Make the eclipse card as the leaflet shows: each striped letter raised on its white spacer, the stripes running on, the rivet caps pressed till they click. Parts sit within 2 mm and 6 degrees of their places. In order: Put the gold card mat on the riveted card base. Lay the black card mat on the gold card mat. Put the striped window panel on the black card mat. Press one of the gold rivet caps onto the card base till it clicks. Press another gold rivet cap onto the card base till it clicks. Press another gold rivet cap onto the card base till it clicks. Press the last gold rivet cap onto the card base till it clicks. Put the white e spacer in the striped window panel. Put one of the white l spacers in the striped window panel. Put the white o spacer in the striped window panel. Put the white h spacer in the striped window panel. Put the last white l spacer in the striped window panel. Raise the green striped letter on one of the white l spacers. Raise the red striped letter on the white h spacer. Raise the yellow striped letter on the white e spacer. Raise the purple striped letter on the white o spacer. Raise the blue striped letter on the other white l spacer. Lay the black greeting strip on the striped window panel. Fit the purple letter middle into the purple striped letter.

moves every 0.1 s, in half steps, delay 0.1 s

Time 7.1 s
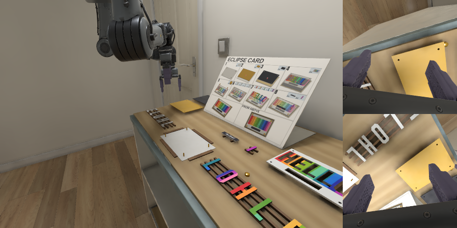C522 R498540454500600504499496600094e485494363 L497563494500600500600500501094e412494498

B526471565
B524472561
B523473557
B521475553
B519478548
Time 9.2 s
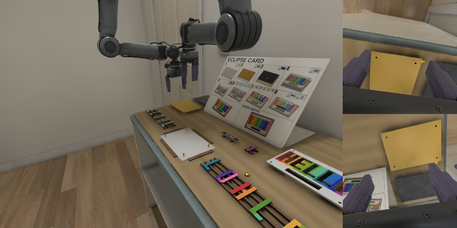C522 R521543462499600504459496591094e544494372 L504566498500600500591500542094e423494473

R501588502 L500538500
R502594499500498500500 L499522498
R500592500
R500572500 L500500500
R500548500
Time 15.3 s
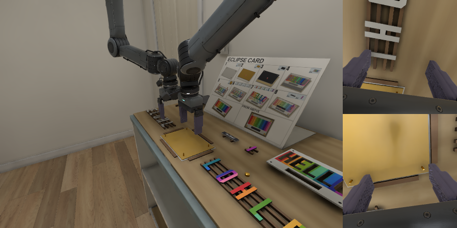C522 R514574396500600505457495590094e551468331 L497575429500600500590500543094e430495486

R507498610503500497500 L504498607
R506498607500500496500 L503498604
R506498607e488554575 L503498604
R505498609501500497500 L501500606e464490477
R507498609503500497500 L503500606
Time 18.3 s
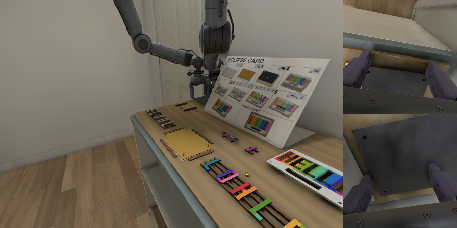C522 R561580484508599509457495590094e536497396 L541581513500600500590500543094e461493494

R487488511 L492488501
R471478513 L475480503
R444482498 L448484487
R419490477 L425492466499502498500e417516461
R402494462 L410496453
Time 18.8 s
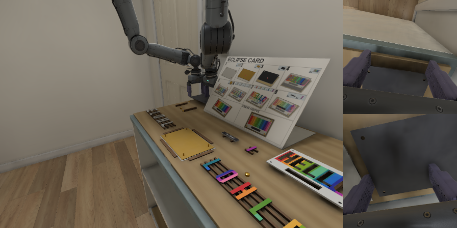C522 R552577484508599508457496590094e535497392 L533577513500600501590500543094e449495489

R401494458 L406494450
R403492457e506498459 L409494446
R407494452 L412496441
R417494437 L424496428
R430494426 L436496415
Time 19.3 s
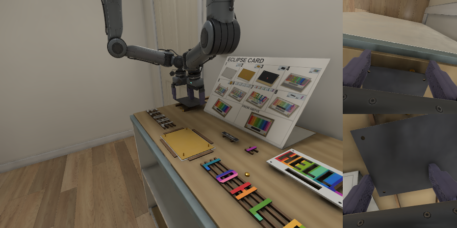C522 R527576470509599508457496590094e537496380 L508576499500600501590499543094e423494481

R450496412 L457496403
R468496403 L475496394
R484496399 L490498388
R492496398 L498498387
R494496398 L500496387
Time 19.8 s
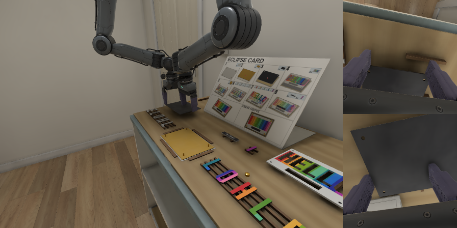C522 R518575447508599508457496590094e542492365 L499576476500600501590499543094e415491485

R494498398e528462427 L500496387
R494498398 L500498387
R496496397 L503498388
R494496398 L500496387
R493498396 L500496387
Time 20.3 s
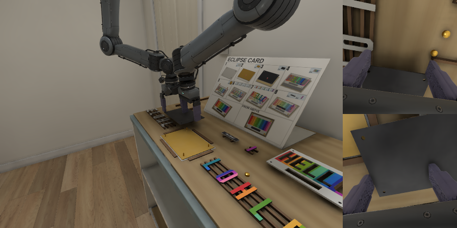C522 R517574415508599508457496590094e550478341 L498575444500600501590500543094e426494489

R494498398e526450450 L500496387
R494496398e529452457 L501496389
R494496400 L503494388
R494496404 L500494393
R495496423 L501494412
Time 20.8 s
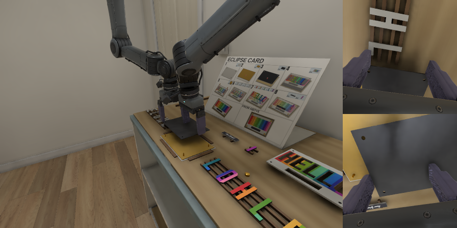C522 R516574386509599508457496590094e557465329 L497575415500600501590499543094e440497478

R496498448 L502496437
R495500476 L502498465
hold
hold
hold
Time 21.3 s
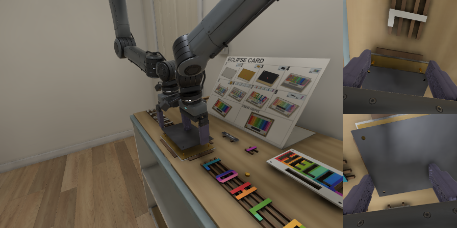C522 R516574376509599508457496590094e558462327 L497575405500600501591500542094e443497474

R498498505 L504496494
R498502505 L504500494
R498516505 L504514494
R496528506 L502526495
R496526506 L502524495
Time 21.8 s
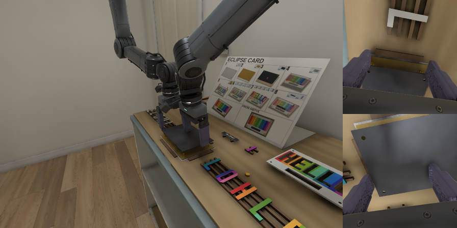C522 R516577376509599508457496590094e557463328 L497578405500600501591500542094e444497473

R498518505 L502514495
R498508505 L504506494
R498502505
hold
hold
L502506495
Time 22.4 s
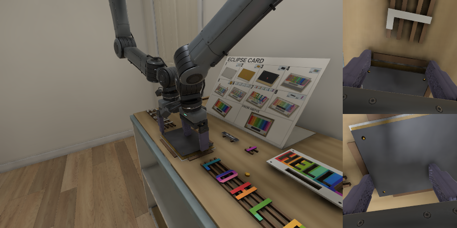C522 R516580376508599508457496590094e556464328 L497581405500600501591500542094e444497472

R498500505 L502512495
R498508507 L500508500
R498514505 L498496505
R500510500 L496474508
R504498492 L494460513500500500480
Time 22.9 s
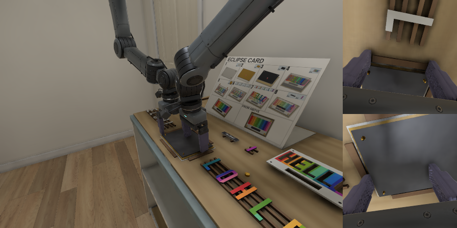C522 R516582376508599509457496590094e556465329 L496581406500600500591500542094e443497473

R505472492 L481468541
R506450493500498500460 L467484572
R517458483498486501460 L460496588
R534476470497472499460e552468497 L458500588
R544490462497466499500 L460500588
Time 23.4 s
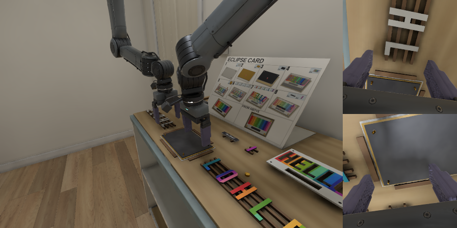C522 R518574373507599509453496588094e560460326 L490575419500600500591500542081e434496485

R543498460497464499460 L459500590
R543500460496464500460 L458500588
R543500460496464500460 L458502586
R543500460498464501472 L460502586e430462529
R542500459498464501500 L462502581e433462521
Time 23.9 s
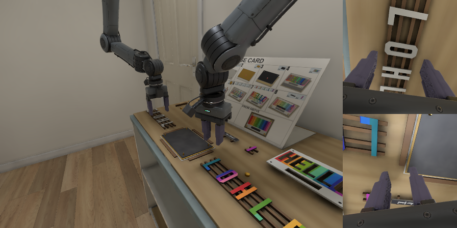C522 R531573362505600508424499565019e576449327 L478575446500600500591500542074e412486502

R543500460496464500500 L471506560e455472517
R544500462496464500500 L483510541500500500500e476484511
R544500458496466500500 L492508518
R542500459498466501500
R543500460498464501500 L500500500
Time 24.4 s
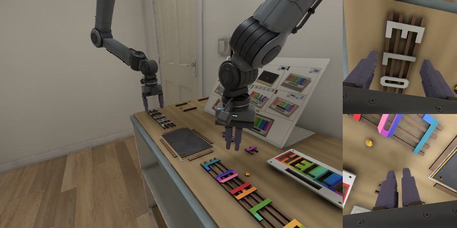C522 R542573352503600506408501539013e583443328 L472577458500600500591500542074e405481504

R543500460496464500500
R544500462496464500500
R543500460497464499500
R543500460498466501500
R543500460496466501500
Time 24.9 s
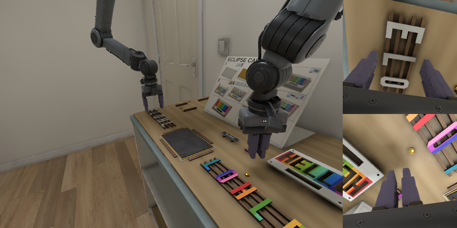C522 R553573341502600504400502505013e588436330 L472577458500600500591500542074e405481504

R544500462497464499500
R543500460497464499500
R543500460496466500500
R542500463496468500500
R534504470498474501500
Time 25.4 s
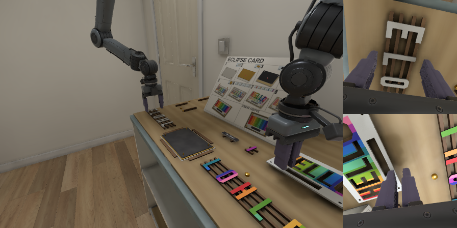C522 R565573330501600501404501471013e591432331 L472577458500600500591500542074e405481504

R520510480498482501500
R509508490
R501502497500498500500
hold
hold
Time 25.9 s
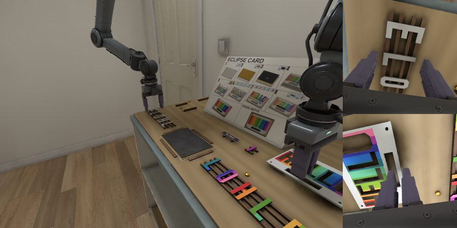C522 R570574325500600500409500458013e592432331 L472577458500600500591500542074e405481504

R501518502
R503534503
R501532504
R503522501
R502512499
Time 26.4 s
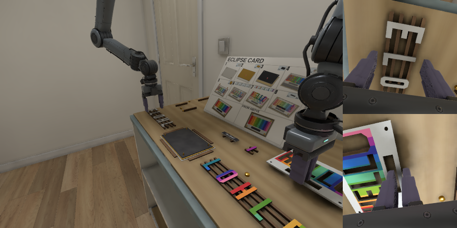C522 R571579326500600500409500458013e590436331 L472577458500600500591500542074e405481504

hold
hold
R500498500500498500487
hold
hold
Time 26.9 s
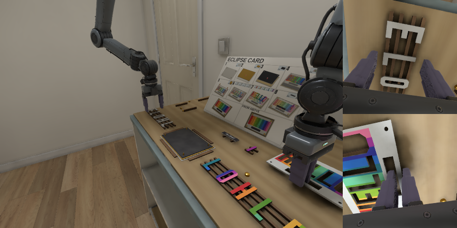C522 R571581326500600500410500457013e589438331 L472577458500600500591500542074e405481504

hold
hold
hold
R498498501
R490484508
R475470518
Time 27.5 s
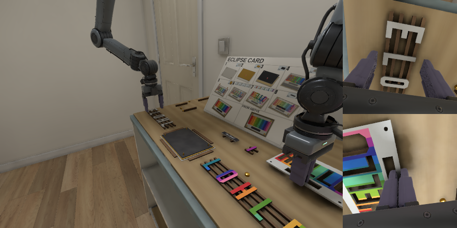C522 R571580326500600500410500457006e589437331 L472577458500600500591500542074e405481504

R449476534
R425492552
R414502562
R414502560
R416500559
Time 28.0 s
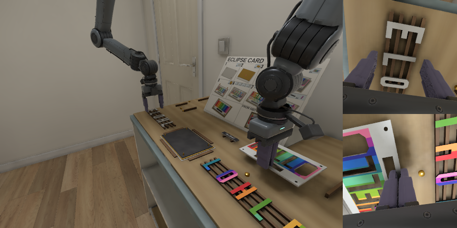C522 R551576340500600500410500457006e587440330 L472577458500600500591500542074e405481504

R416500559
R416500561e468546501
R416500559
R416500561
R415500558
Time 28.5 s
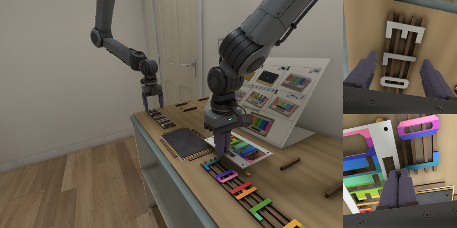C522 R530576355500600500410500457006e579449330 L472577458500600500591500542074e405481504

R417500559
R421500557
R436502545
R457504529
R480502514
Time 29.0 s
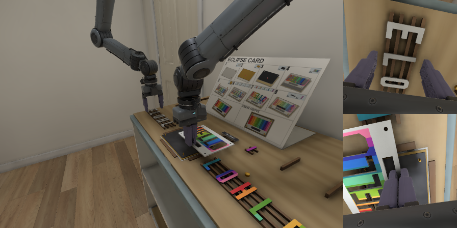C522 R509577369500600500410500457006e563465332 L472577458500600500591500542074e405481504

hold
hold
hold
R483502511
R463506520
R448508526e464534518
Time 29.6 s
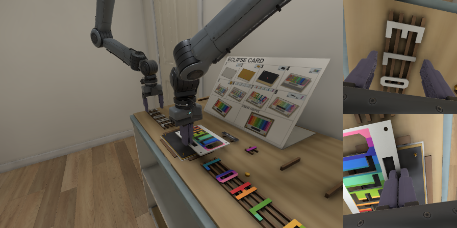C522 R506577371500600500410500457006e559468333 L472577458500600500591500542074e405481504

R449508528498500501500
R462510523
R475512514
R489510504
R496508501
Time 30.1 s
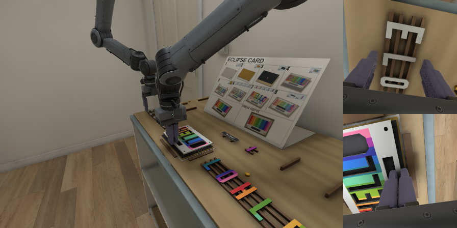C522 R495580377500600499410500457006e552474337 L472577458500600500591500542074e405481504

hold
hold
hold
R502506499 L517494506500500500460
R502510499500502500510 L540490515
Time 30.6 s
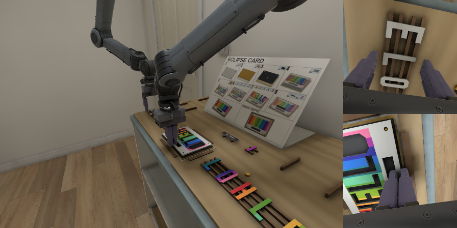C522 R495581377500600499410499457006e552474337 L472577458500600500591500542074e406482503

R503506501500502500507 L563494521
L578500526
L586500530
R502502499 L587500532
L586500530
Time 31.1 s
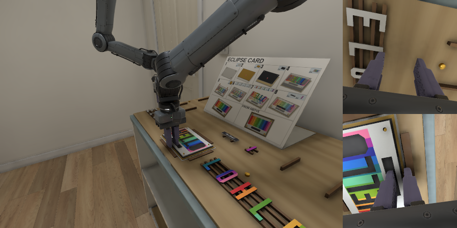C522 R495582377500600499409500458013e551474337 L492576465500600500591500542037e414489492

L580500525
L561504520
R502498499 L538508516
R505476496 L517508506
R513456489500500500521
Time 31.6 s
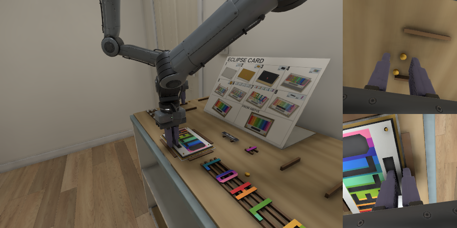C522 R496581377500600499409500458013e552473336 L508577470500600500591500542034e426494487

R540466464
R568488442
R582498435
R584500432
R581500431
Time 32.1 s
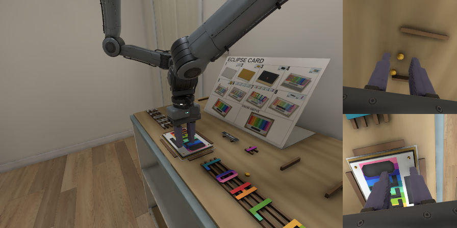C522 R511576364500600499409500458034e567460330 L508577470500600500591500542034e426494487

R581500431
R582500433
R582500433
R580500434 L501500502
R576500435
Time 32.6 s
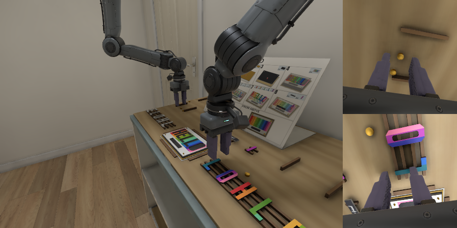C522 R533576345500600499409500458034e581445328 L508577470500600500591500542034e426494487

R560506450
R539510468
R518508487
hold
hold
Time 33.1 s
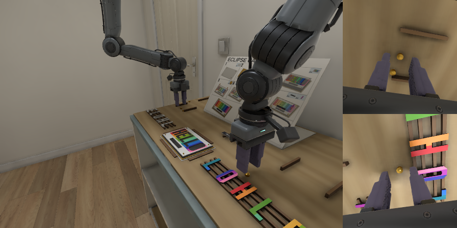C522 R545577336500600500409500458034e584442329 L508577470500600500591500542034e426494487

R500500500
L500502500500500500484
L500516500
L502530499
L502530499
L500522500
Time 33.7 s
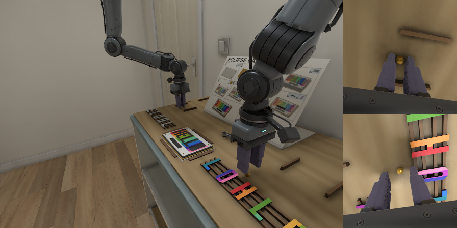C522 R545577336500600499409500458034e584442329 L509581470500600500591500542018e427494488

hold
L498504501
hold
L500500500500500500482
hold
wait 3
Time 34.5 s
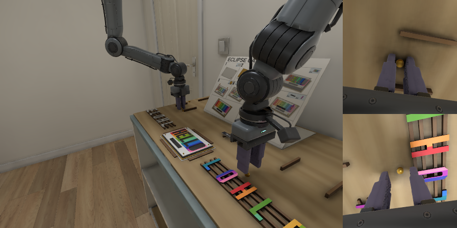C522 R545577336500600499409500458034e584442329 L509584470500600500591500542014e428494489

hold
L501484497
L500458496
L500452472
L502468431
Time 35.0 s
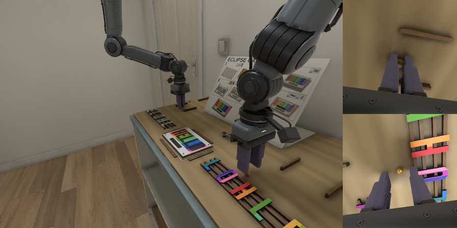C522 R545577336500600499409500458034e584442329 L509579470500600500591500542011e427494488

L505486400
L506496391
L504500392
L503500388
L503500388
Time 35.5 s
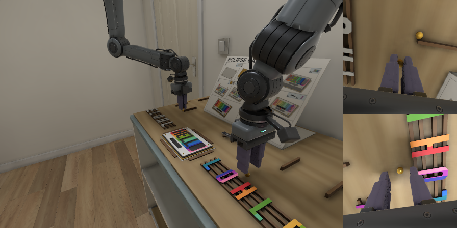C522 R545577336500600499409500458034e584442329 L510575442500600500591500542011e436496484

L505498389
L503498390
L504500392
L503504407
L503510433
